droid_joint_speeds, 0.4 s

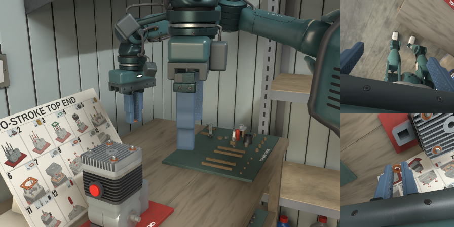R joints 106 31 -109 81 -75 82 -100, 537 -172 251, 0 0 -100, 56 83 0, 15. L joints 137 46 -115 119 122 -85 64, 357 179 359, 0 0 -100, 0 -100 0, 110. Torso joints 486. Base. Camera 307 642 516, 16 -94 -29, -99 -17 0

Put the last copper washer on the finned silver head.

[-0.21, -0.84, 0.14, -1.02, 0.03, 0.12, -0.53, 0.90, 0.00, 0.00, 0.00, 0.00, 0.00, 0.00, 0.00, 0.00, 0.000, 0.000, 0.000, 0.000]
